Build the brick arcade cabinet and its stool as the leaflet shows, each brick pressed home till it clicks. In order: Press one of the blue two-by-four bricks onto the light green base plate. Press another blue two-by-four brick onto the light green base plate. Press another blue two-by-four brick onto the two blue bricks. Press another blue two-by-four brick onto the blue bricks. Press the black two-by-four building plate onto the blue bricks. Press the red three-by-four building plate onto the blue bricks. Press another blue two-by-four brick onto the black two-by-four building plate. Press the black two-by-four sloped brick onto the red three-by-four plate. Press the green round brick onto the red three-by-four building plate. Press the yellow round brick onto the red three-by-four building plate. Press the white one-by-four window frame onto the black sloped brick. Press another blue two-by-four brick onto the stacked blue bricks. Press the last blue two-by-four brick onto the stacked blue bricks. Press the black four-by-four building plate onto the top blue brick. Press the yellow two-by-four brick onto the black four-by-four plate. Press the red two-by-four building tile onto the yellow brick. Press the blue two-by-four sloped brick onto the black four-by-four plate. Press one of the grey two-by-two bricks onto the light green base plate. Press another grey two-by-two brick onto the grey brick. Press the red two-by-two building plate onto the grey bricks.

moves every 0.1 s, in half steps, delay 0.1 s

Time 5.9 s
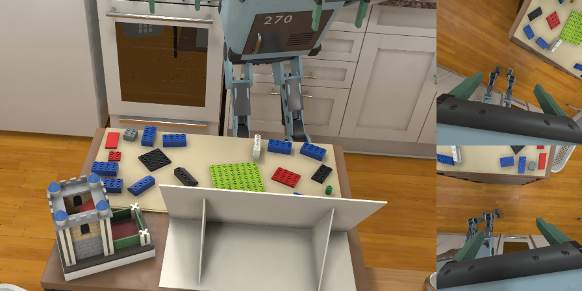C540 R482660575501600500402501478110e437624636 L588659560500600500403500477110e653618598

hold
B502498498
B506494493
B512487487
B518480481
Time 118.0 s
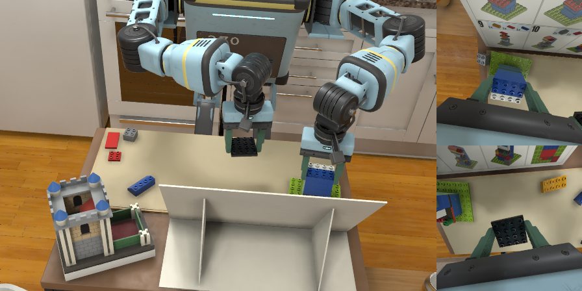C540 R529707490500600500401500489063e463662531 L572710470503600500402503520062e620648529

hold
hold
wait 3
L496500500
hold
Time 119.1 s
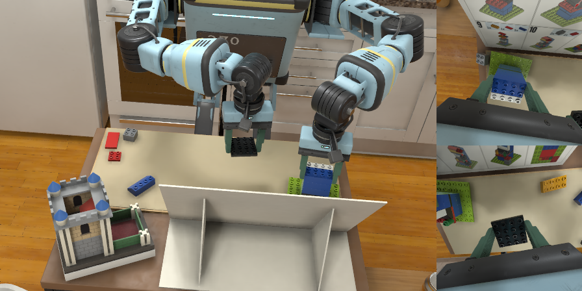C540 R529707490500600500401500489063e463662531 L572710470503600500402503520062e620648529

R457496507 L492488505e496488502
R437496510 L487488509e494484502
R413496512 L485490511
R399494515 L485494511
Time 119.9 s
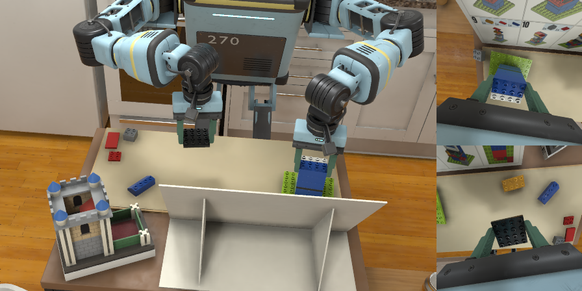C540 R495705495500600500401500489063e430663540 L568707473503600500402503520062e619645529

R453498507
R472498504
R486498503 L500498500
R496500502
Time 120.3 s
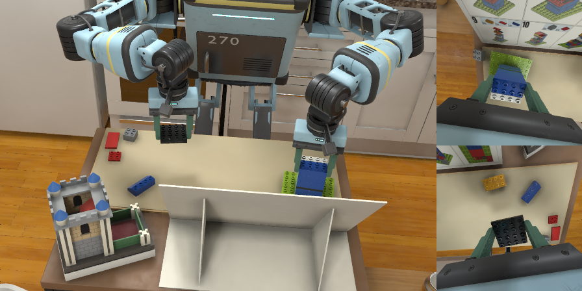C540 R485704497500600501401500489063e424663543 L568707473503600500402502520062e619645529

hold
hold
L496500502500498500500
L490500503
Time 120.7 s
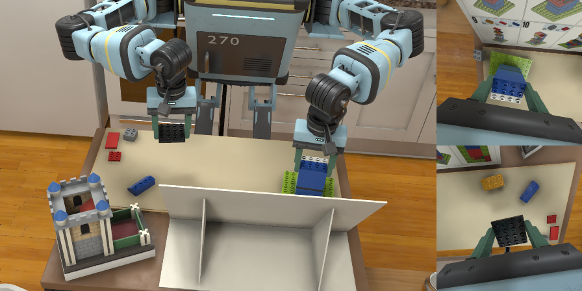C540 R485704497500600501401500489063e424663543 L568707473503600500402502519062e619645529

L482500505500496500500
L474500506500492500500
L465500510500490500500
L459500511500490500500
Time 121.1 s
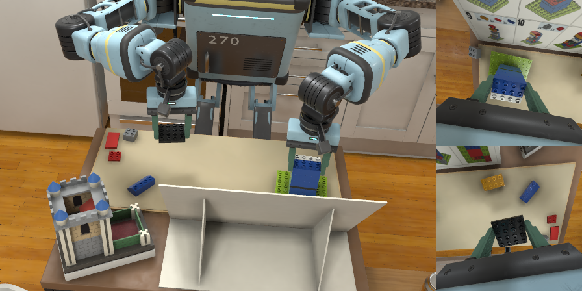C540 R485704497500600501401500489063e424663543 L563707475503600500401503514062e616645528

L455500513500490500500
L449500513500488500500
L447498514500486500500e462490493
L445498514500486500500
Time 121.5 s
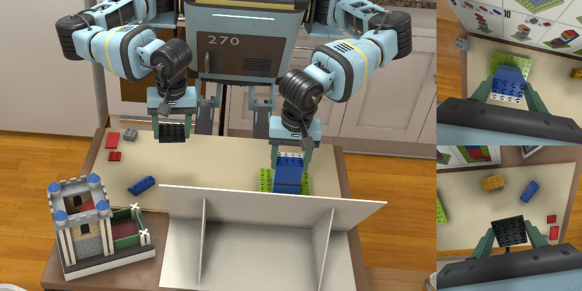C540 R485704497500600501401500489063e424663543 L550707478503600500400503504062e609644527

L445498514500486500500
L445502516500486500500
L447502514500486500500
L449500513500488500500
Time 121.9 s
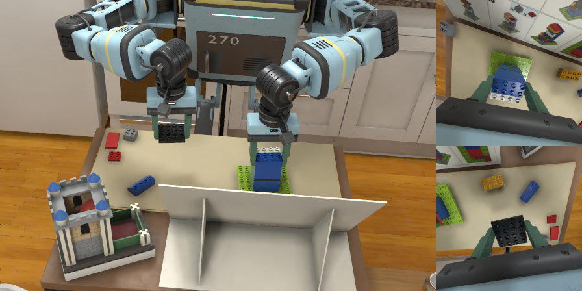C540 R485704497500600501401500489063e424663543 L540707481503600500400503494062e600644526

L453500513500488500500
L457502513500488500500e466496500
L465504510500490500500e470496500
L472504506500494500500
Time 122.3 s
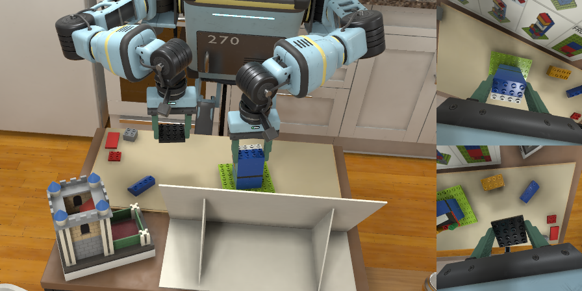C540 R485704497500600501401500489063e424663543 L531708483503600501401503486062e593644526

L480506505500496500500
L486506503500496500500
L494508502
L498512502
